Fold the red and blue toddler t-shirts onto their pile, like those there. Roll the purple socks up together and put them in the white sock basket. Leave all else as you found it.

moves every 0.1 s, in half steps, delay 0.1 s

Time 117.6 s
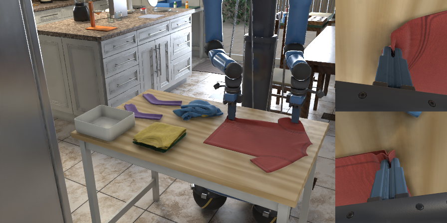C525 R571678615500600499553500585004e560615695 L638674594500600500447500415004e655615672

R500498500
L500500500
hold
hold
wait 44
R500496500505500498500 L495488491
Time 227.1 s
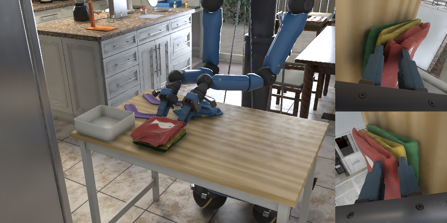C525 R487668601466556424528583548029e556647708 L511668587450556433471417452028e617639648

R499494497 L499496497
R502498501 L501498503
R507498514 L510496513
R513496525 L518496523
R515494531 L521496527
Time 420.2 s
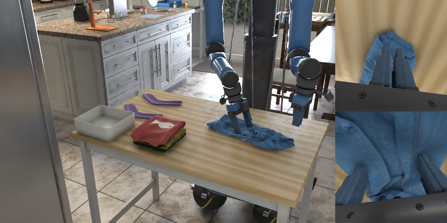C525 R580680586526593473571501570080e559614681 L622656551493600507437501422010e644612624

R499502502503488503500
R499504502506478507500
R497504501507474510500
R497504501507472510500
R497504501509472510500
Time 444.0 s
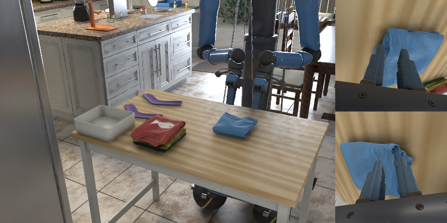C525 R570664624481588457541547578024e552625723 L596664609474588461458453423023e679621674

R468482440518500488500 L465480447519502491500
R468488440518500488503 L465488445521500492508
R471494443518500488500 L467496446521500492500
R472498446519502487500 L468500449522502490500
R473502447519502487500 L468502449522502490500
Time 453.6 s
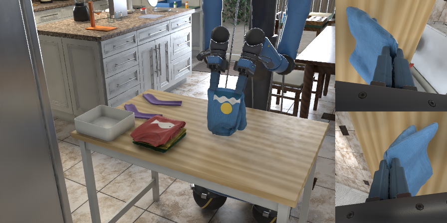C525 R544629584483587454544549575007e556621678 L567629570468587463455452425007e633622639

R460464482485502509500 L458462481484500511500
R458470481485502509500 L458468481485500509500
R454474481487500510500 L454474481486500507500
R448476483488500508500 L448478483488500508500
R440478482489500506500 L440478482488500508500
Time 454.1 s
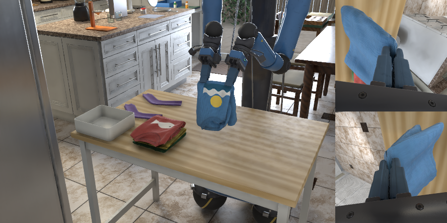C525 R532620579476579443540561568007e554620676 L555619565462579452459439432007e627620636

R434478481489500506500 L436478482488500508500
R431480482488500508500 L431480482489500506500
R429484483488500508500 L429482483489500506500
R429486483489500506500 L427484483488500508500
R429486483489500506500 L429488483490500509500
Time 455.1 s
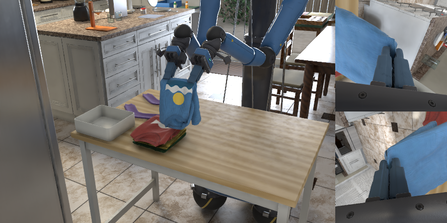C525 R495612568468562428532578554006e542617673 L518612555453562438468422446007e607609630

R445500482494502504500 L445500482494500504500
R445500482494500504500 L445500480494500504500
R445500482494500504500 L445500480494502504500
R446500483494500504500 L447500481494500504500
R449500482494500504500 L447500481494500504500
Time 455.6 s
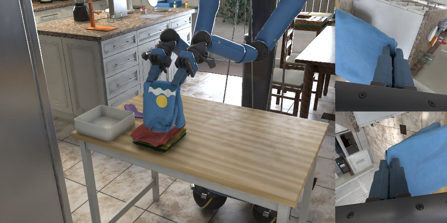C525 R479612563466557425529582549006e535614670 L502612550451557434471418451007e598601626

R450500480494500504500 L450502480494500504500
R450502480494500504500 L450502480494500504500
R450504480494500504500 L452504481494500504500
R455504482494500504500 L456504480494500504500
R474502490 L474502489
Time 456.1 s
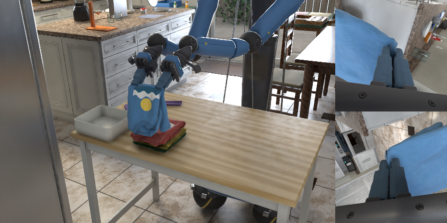C525 R465613557464552422526586545006e528610666 L488613544449552431473415455007e588589623

hold
hold
R504498502
hold
hold
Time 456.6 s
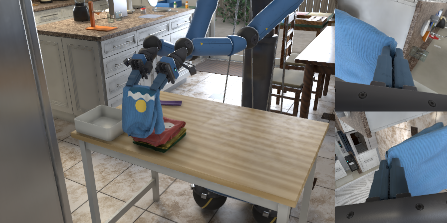C525 R462613556463550421525587543006e527608665 L485613543449550430474414456007e585585622

hold
hold
hold
hold
hold
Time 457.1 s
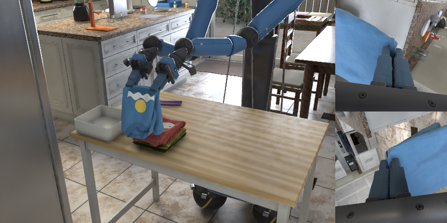C525 R462614556463550421525586543006e527608665 L485614543449550431474414456007e585585622

hold
hold
L500500500
hold
hold
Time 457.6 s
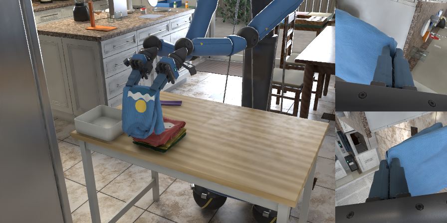C525 R462614556463550421525586543006e527608665 L485614543449550431474414456007e585585622

hold
hold
hold
hold
hold
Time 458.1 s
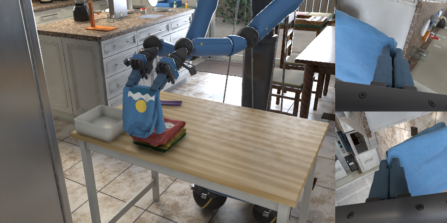C525 R462614556463550421525586543006e527608665 L485614543449550431474414456007e585585622

hold
hold
hold
hold
hold
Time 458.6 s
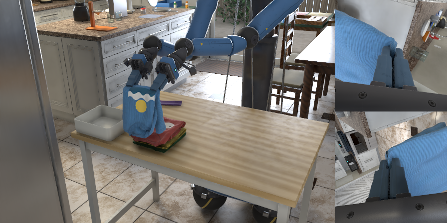C525 R462614556463550421525586543006e527608665 L485614543449550431474414456007e585585622

hold
hold
hold
hold
hold
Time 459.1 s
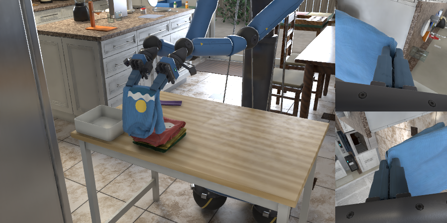C525 R462614556463550421525586543006e527608665 L485614543449550431474414456007e585585622

hold
hold
hold
hold
hold
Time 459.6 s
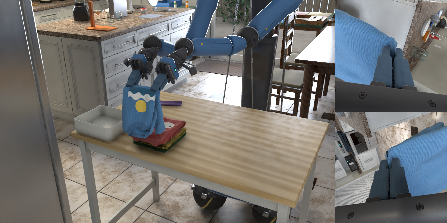C525 R462614556463550421525586543006e527608665 L485614543449550431474414456007e585585622

hold
hold
hold
hold
R500502500 L500502500
R500514500e502518501 L500514500e502518501
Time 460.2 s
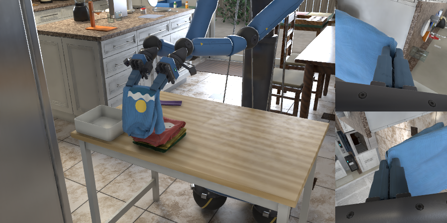C525 R462614556463550421525586543006e527608665 L485614543449550431474414456007e585585622

R500532500e502536501 L500532500e502538501
R500546500e501546503 L500546500e502548501
R500548500e503546503 L500548500e502546501
R500546500e503544503 L500546500e502544501
R500536500e500542500 L502536501e502544501
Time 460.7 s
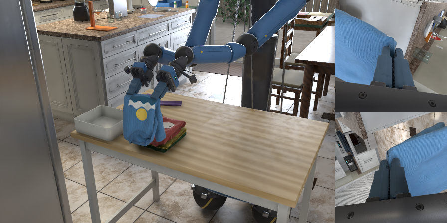C525 R462623556463550422525586543006e527617665 L485623543449550431474414456007e585594622

R501522503e500532500 L502522501e502532501
hold
hold
R500498500
hold
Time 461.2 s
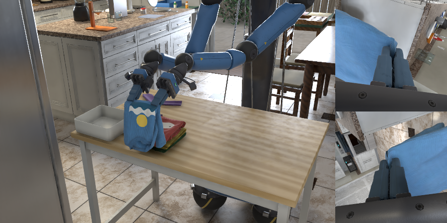C525 R462629556463550421525587543006e527624665 L485628543449550431474414456007e585600622

hold
hold
hold
hold
R508502512 L506502511497500501500
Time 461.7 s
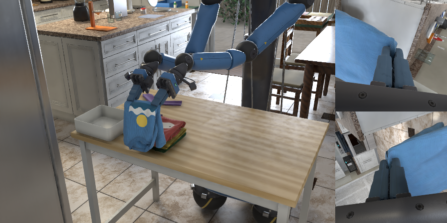C525 R462629556463550421525586543006e527623665 L485629543449550431474414456007e585600622

R515506524 L514506524
R519510530497500501500 L517510530
R520510533 L518510532
R521514536 L520516538
R522518538 L524518539
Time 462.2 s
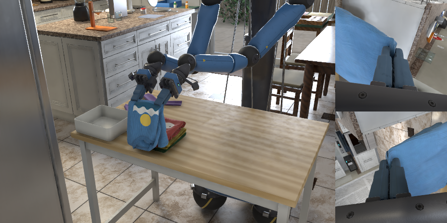C525 R465631562463549421525587542006e530628670 L488631548448550430475413457007e589608626

R525522542 L525520542
R525522542 L525522542
R523522541 L524524539
R520522538501500498500 L520524538
R520522533503500499500 L519524535
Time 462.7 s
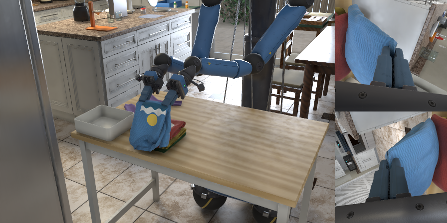C525 R472637574463549421525587542006e539635683 L495637561448549430475413457007e599620634

R521524531 L520524533503500499500
R519526530 L519524530
R516522527501500498500 L516522527
R510512517 L510514517
hold
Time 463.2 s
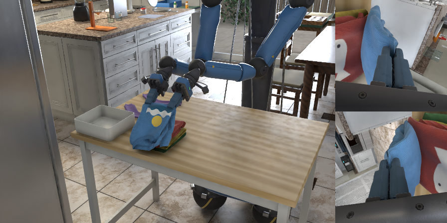C525 R477643582464551422526586544006e543638689 L500643568449551431474414456007e604625638

hold
hold
R500500500
hold
hold
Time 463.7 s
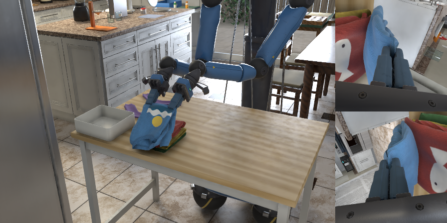C525 R477644583464551422526586544006e544638690 L500644569449551431474414456007e604625639

hold
hold
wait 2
R506510511 L506510511
R512520523 L512520523501500498500
R514524528502500501500 L514524528
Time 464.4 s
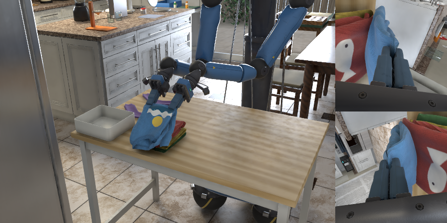C525 R478645584464551422526586544006e544638691 L501646571449551431474414456007e605626639

R514522528503500499500 L514522528502500501500
R512522527 L512524527
R513524525 L511522525501500498500
R512524523 L512524523501500498500
R512522523503500499500 L512522523
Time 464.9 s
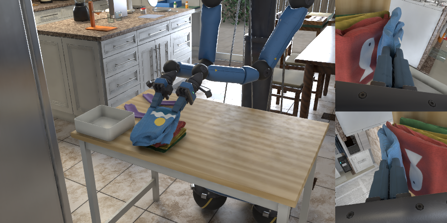C525 R482653592464552423527585545006e550640700 L505652578449552431473415455007e610630644

R512522523 L512522523503500499500
R510522522 L512522523
R510522522 L512522523
R511520520501500498500 L511520520
R508512512 L506510511
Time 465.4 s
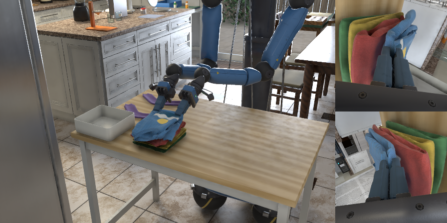C525 R485658597464553423527585546006e554641704 L508658584449553432473415454007e613632646

hold
hold
hold
L500500500
L500500500
hold
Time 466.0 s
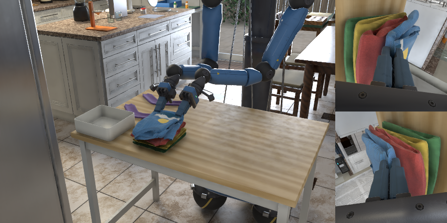C525 R485659598465554423528584546006e555641705 L508659585450553432473416454007e614632647

R500500500 L500500500
R501506503 L503506503
R504510506 L504510506
R503512508 L503512508
R503510508 L503510508
R502506505 L502506505
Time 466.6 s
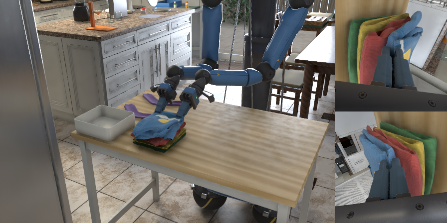C525 R486661599465554423528584546006e555641706 L509661586450553432473415454007e615633647

hold
hold
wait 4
R500498500500500500508 L500498500500500500507
R498494499 L498494499
R497490497500500500522 L497490497500500500521
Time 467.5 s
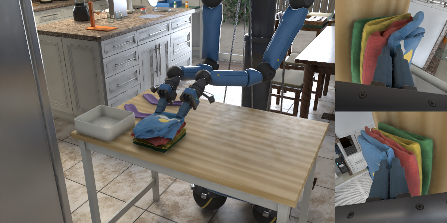C525 R486662600465554423528584546006e556641707 L509662586450553432473416454007e615633647

R496490494 L496490494
R498490495 L496490494
R499494497
R502498501 L502496501
R505498513 L510498511
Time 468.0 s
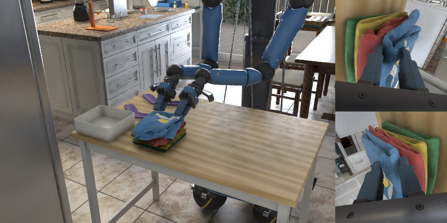C525 R485660599465554423528584546028e555641706 L508660585450553432473416454028e614632647

R511496525 L518498523
R515496531 L520496529
R516492533 L520492529
R514476533 L521476527
R514458528 L519458526
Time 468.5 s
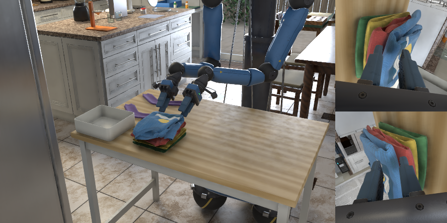C525 R488658606465554423528584546028e559641711 L513658591449553432473415454028e619635650

R514450528 L519450526
R512454527 L518454523
R508472517 L511472514
hold
hold
